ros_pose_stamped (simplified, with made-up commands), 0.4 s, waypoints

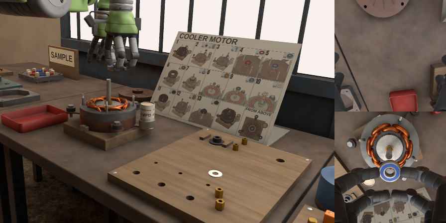R 401 38 156, 0 -1 -100, 11 99 -1, 26, tips 19 -21 130, 18 21 131, -18 9 126, -18 -9 126. L 472 300 124, 0 0 -100, 11 -99 0, 126, tips 19 87 139, 18 -86 139, -18 -86 139, -18 86 139. Base. Camera 40 -710 307, 54 78 -30, 83 -55 6
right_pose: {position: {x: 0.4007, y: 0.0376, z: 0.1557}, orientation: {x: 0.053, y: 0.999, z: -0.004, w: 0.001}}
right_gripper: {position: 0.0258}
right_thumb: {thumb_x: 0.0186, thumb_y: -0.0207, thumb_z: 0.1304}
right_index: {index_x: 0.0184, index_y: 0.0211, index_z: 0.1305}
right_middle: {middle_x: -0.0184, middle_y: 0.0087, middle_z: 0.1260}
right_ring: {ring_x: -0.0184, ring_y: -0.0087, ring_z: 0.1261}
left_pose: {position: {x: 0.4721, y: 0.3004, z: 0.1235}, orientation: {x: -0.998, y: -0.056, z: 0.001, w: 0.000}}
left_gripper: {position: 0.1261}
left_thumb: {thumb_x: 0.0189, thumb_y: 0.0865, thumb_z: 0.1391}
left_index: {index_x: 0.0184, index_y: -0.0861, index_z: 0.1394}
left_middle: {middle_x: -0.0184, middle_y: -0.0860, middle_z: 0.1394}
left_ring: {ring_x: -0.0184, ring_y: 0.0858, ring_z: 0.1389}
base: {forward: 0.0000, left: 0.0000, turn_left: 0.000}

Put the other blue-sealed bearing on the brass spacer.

right_pose: {position: {x: 0.3882, y: 0.0377, z: 0.1339}, orientation: {x: 0.053, y: 0.999, z: 0.001, w: -0.003}}
right_gripper: {position: 0.0110}
right_thumb: {thumb_x: 0.0185, thumb_y: -0.0134, thumb_z: 0.1267}
right_index: {index_x: 0.0184, index_y: 0.0082, index_z: 0.1247}
right_middle: {middle_x: -0.0184, middle_y: 0.0091, middle_z: 0.1256}
right_ring: {ring_x: -0.0184, ring_y: -0.0091, ring_z: 0.1256}
left_pose: {position: {x: 0.4722, y: 0.3006, z: 0.1235}, orientation: {x: -0.998, y: -0.056, z: 0.001, w: 0.001}}
left_gripper: {position: 0.1259}
left_thumb: {thumb_x: 0.0189, thumb_y: 0.0870, thumb_z: 0.1385}
left_index: {index_x: 0.0184, index_y: -0.0863, index_z: 0.1391}
left_middle: {middle_x: -0.0184, middle_y: -0.0860, middle_z: 0.1396}
base: {forward: 0.0001, left: 0.0000, turn_left: 0.000}
